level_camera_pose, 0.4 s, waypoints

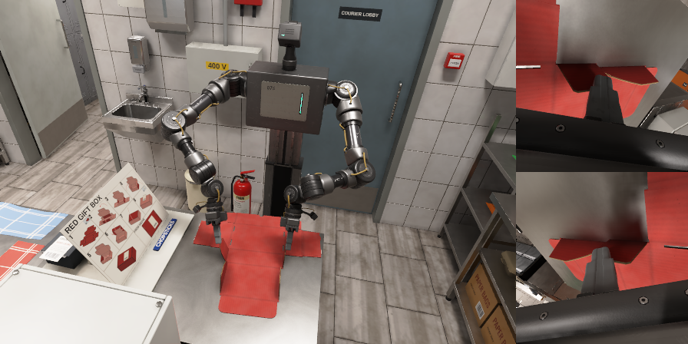R -123 972 926, 15 81 -57, 18 54 82, 0. L 154 966 896, -11 85 -52, -6 -53 -84, 0. Base. Camera 1930, 2 57 82, 100 -4 0
R469743481515581443518554582000 L538741474489585448494447416000 B500500500

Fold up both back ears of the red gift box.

R470744479514582444518553583005 L540743471491585449493448415005 B500500501
